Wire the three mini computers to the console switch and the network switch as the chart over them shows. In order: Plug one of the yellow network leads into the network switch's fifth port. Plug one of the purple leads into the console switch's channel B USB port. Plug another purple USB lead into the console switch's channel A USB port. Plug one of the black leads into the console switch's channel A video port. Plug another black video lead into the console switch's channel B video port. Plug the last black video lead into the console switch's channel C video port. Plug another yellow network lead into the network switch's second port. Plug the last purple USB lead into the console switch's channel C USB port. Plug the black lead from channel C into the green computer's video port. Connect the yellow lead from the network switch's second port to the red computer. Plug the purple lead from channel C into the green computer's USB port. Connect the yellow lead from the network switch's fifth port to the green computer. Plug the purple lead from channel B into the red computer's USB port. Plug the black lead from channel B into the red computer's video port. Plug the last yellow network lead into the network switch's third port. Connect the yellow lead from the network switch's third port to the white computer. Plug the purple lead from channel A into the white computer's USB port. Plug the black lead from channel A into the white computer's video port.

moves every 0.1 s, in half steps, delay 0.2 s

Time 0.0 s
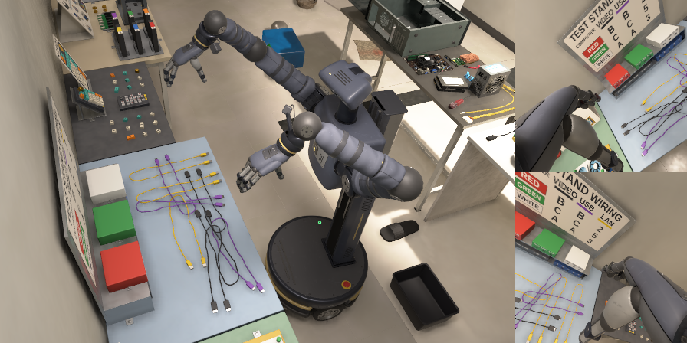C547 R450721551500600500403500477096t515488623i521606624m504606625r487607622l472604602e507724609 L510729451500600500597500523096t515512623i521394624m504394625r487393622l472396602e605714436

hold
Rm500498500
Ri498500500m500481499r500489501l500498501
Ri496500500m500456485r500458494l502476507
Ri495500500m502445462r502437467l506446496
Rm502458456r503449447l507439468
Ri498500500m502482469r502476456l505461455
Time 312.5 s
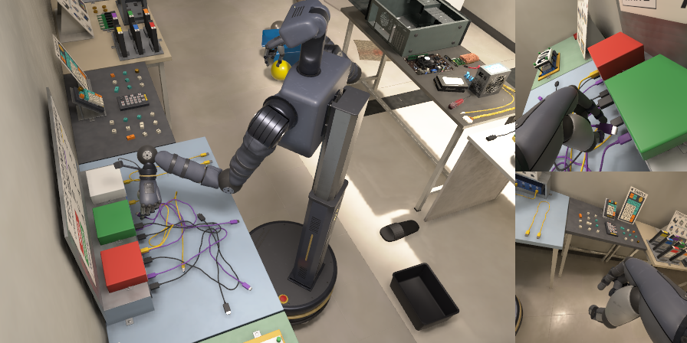C547 R532782673498598480400500509016t515525625i515569626m507543574r490540566l478539560e616775649 L408824488477596483465508593000t502464623i517443625m507455562r490457556l478458551e488802512

hold
hold
Lt510480494i503517492
hold
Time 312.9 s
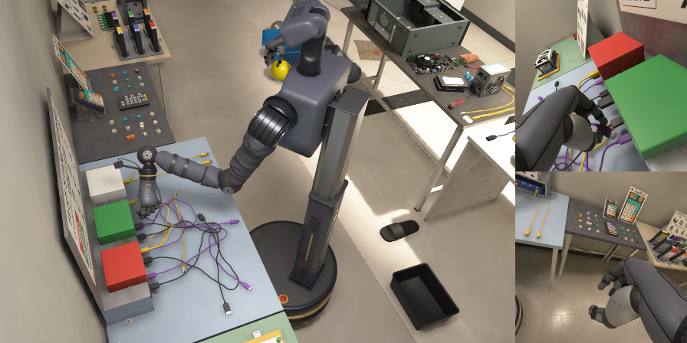C547 R532782673498598480400500509016t515525625i515569626m507543574r490540566l478539560e616775649 L408824488477596483465508593000t499464622i517446625m507455562r490457556l478458551e488802512

Lt511479493i501515493
Lt517483495i497515493
hold
hold
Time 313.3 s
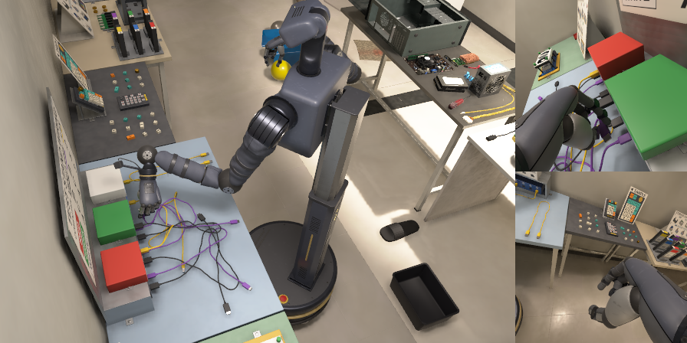C547 R532782673498598480400500509016t515525625i515569626m507543574r490540566l478539560e616775649 L408824488477596483465508593000t499453618i522450623m507455562r490457556l478458551e488802512

hold
hold
hold
hold
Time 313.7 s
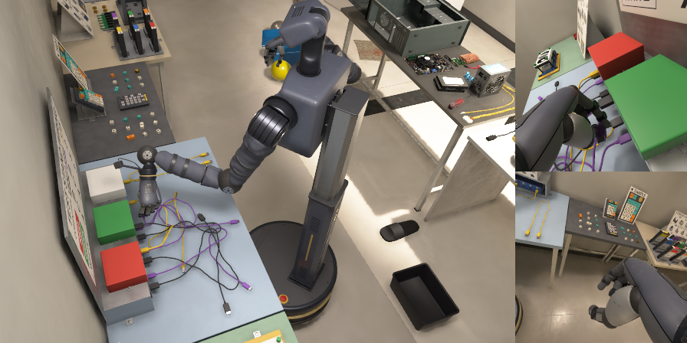C547 R532782673498598480400500509016t515525625i515569626m507543574r490540566l478539560e616775649 L408824488477596483465508593000t499451618i521454622m507455562r490457556l478458551e488802512

hold
hold
hold
hold
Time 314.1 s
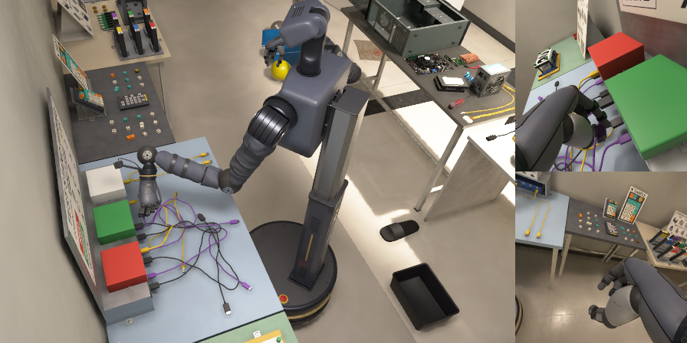C547 R532782673498598480400500509016t515525625i515569626m507543574r490540566l478539560e616775649 L408824488477596483465508593000t498451617i521454622m507455562r490457556l478458551e488802512

hold
hold
hold
hold
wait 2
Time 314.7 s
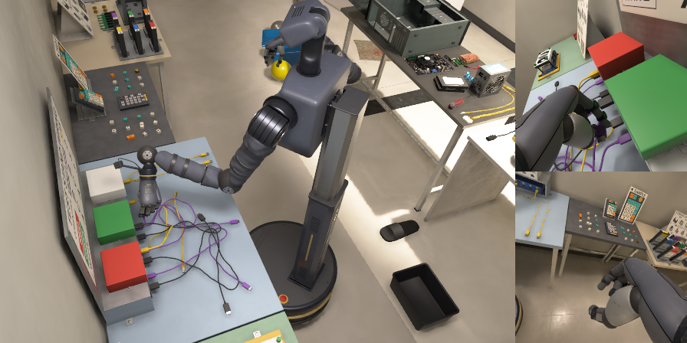C547 R532782673498598480400500509016t515525625i515569626m507543574r490540566l478539560e616775649 L408824488477596483465508593000t497451617i521454622m507455562r490457556l478458551e488802512

L508500508
L517500515
L527500525
L535500535498500500500e528508509
L546500544e536512504
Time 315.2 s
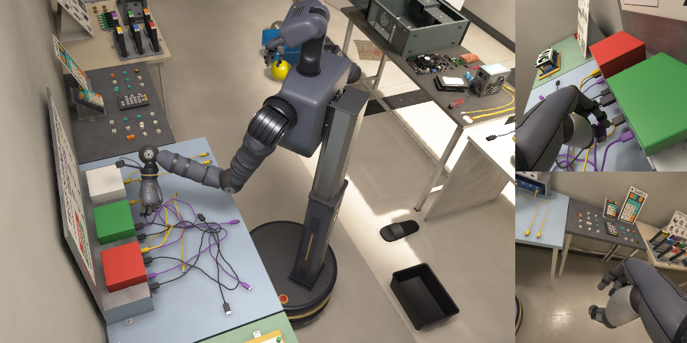C547 R531782673499598480400500509016t515525625i515569626m507543574r490540566l478539560e616775649 L410824490477596484465508593000t497451617i521454622m507455562r490457556l478458551e490803513

L552504552500504500500
L551506560502512498500
L549510568502520498500
L545514572504528498500e552508496
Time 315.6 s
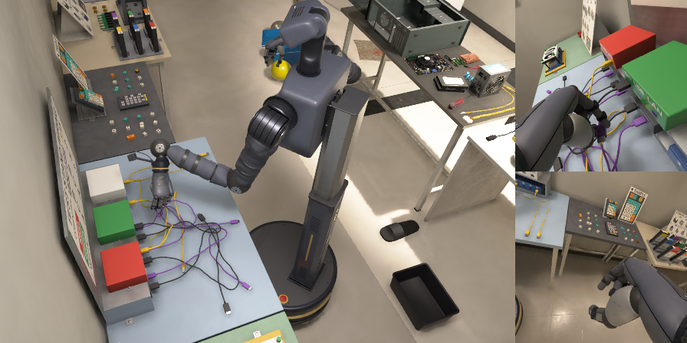C547 R532782673499598480400500509016t515525625i515569626m507543574r490540566l478539560e616775649 L421825500476596484467508594000t497450617i521454622m507455562r490457556l478458551e500805516

L539516572504534496500e543508476
L535518571504538496500e533508471
L535522573504540496500e527508469
L535524575504540494500e517506465
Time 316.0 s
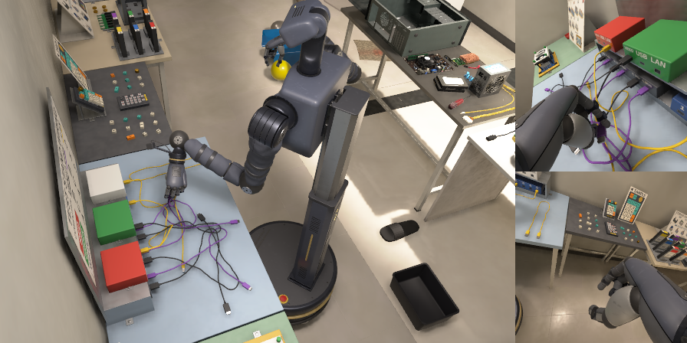C547 R532782673498598480400500509016t515525625i515569626m507543574r490540566l478539560e616775649 L429827514475596490486507599000t497450617i521454622m507455562r490457556l478458551e509807515

L535524575504538494500e509502466
L535526573504538494500e513502477
L535528571504540494500e520502491
L535528573504540494500e520502497
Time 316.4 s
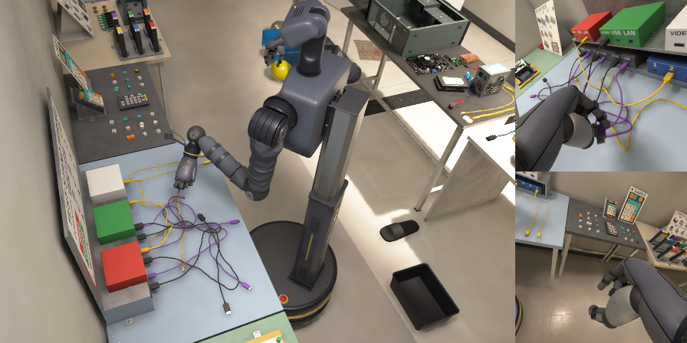C547 R532782673498598480400500509016t515525625i515569626m507543574r490540566l478539560e616775649 L438833533477597500518504598000t498448616i521454622m507455562r490457556l478458551e513808507

L533528573502538494500e508500494
L529532565502534496500e493500488
L524538553502528496500e491500488
L518542535502518496500e498500494
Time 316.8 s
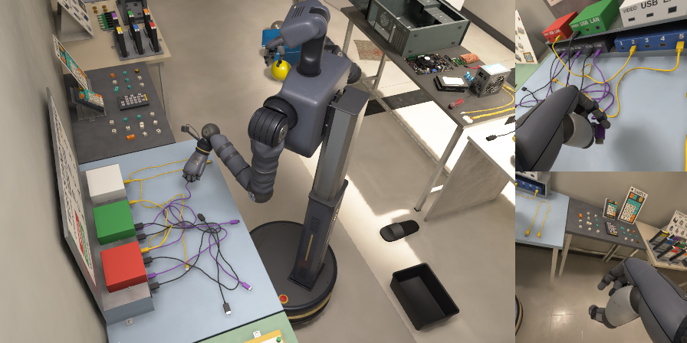C547 R532782673498598480400500509016t515525625i515569626m507543574r490540566l478539560e616775649 L446839549483598507546502589000t498448616i521455622m507454562r490457556l478458551e515808505

L511540522502508498500
L509534512
L504524506500502500500
L502512502t518496501
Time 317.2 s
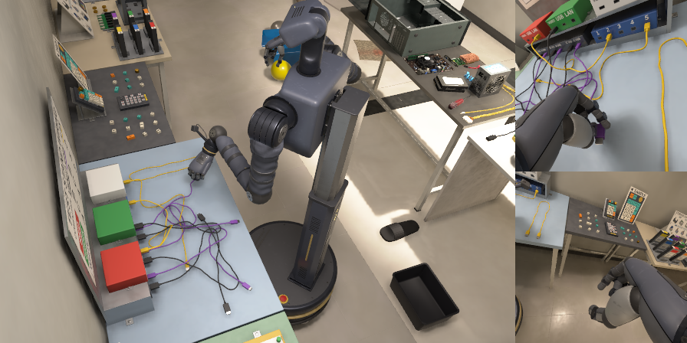C547 R532782673498598480400500509016t515525625i515569626m507543574r490540566l478539560e616775649 L450848556485599509556501583000t498447616i521456622m507454562r490457556l478458551e515808505

Lt508497500i500502499
hold
Lt505511507i497487507m499502512r500503511l501503509
Li496488507
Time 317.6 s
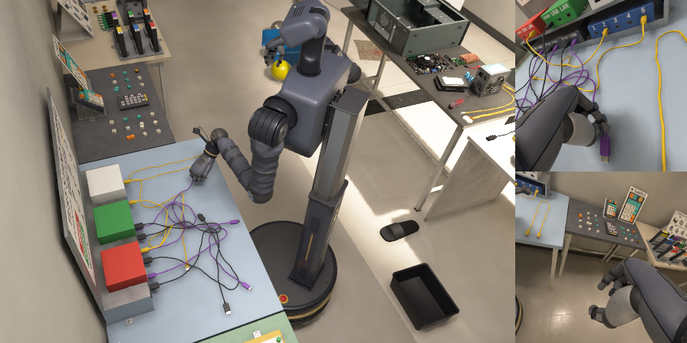C547 R532782673498598480400500509016t515525625i515569626m507543574r490540566l478539560e616775649 L450850556485599509556501583000t511446618i520461618m507455562r490457556l478458551e516808505

Lt504509506i496491505
Lt505505504i498496502
Li499497501
Lt507503502i499500500r500499499
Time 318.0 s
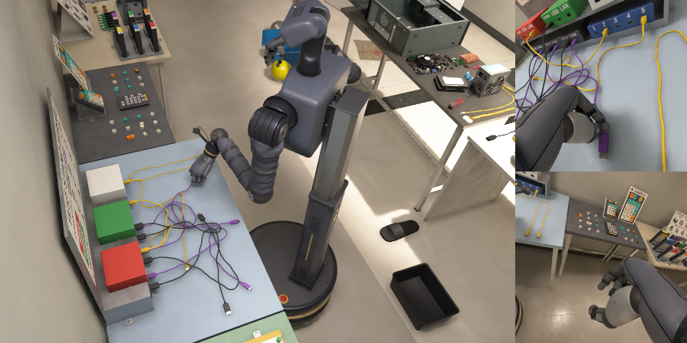C547 R532782673498598480400500509016t515525625i515569626m507543574r490540566l478539560e616775649 L450850556485599509556501583000t508448621i518456623m506456572r490460566l479461559e516808505

Lt508493498i501507497m501501499r500500497l500500498
Lt509485494i503513493m501500497l501500497
L500496500m500500498r500500498l501500498
L498482500500504500500t508496498i500502498l501500500
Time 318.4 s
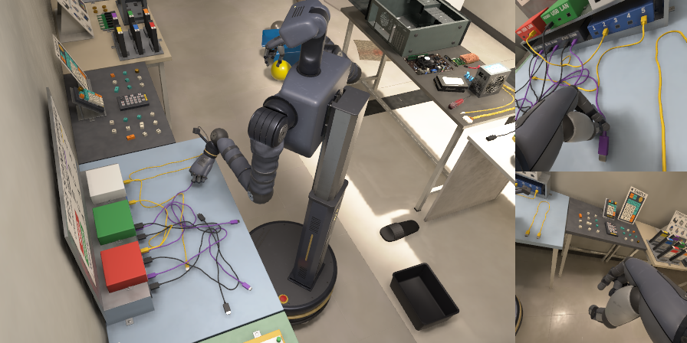C547 R532782673498598480400500509016t515525625i515569626m507543574r490540566l478539560e616775649 L450850556485599509556501583000t508450622i518457623m506456572r490460565l479461559e516808505

L496472498500510500500t507514502i498482504m500501501r500500502l500500502
L498480498500522498500t506520502i497474504m500500502
L500490498498536498500i497475505m500500502
L500494498498550498500t505521504i497478505m500501502l500500501
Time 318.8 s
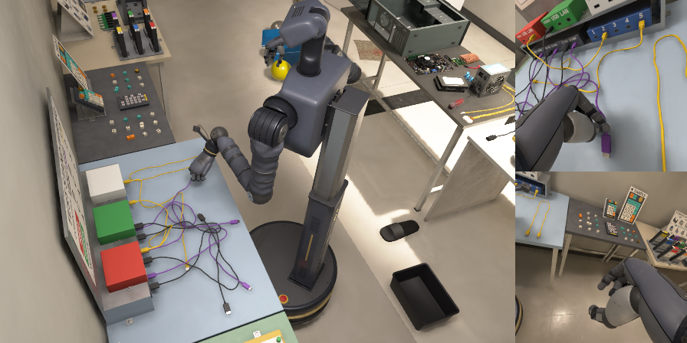C547 R532782673498598480400500509016t515525625i515569626m507543574r490540566l478539560e616775649 L450846556486599510561501579000t508450620i519458620m506456572r490460565l479461558e515808503

L500494498498558498500t503511502m500501501e477494427
L498494498498562498500i499497500
L498494498498564498500
L500494500498566498500
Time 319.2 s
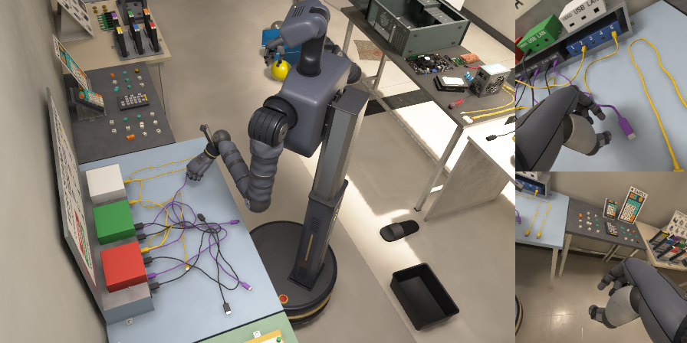C547 R532782673498598480400500509016t515525625i515569626m507543574r490540566l478539560e616775649 L450845556492599512586501551012t514473625i516434626m506456574r490460566l479461560e510807488

L498494500498566498500e455472422
L498496500498566500500
L498498500498566500500
L498500500498566500500
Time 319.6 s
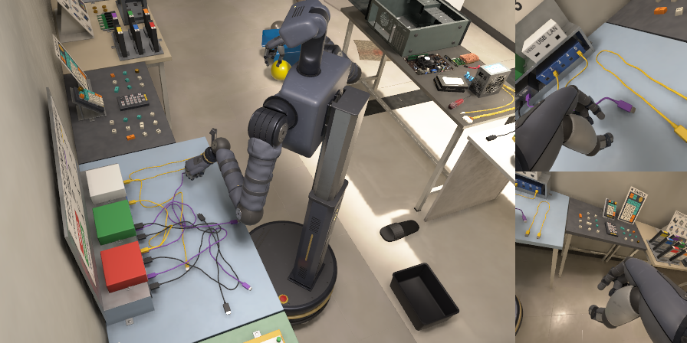C547 R532782673498598480400500509016t515525625i515569626m507543574r490540566l478539560e616775649 L450844556499599512600501504014t515474625i515433625m506456574r490460566l479461560e501801473

L498502500498564500500e436452443
L498502500498564500500
L496504500498564500500
L496504500500562500500
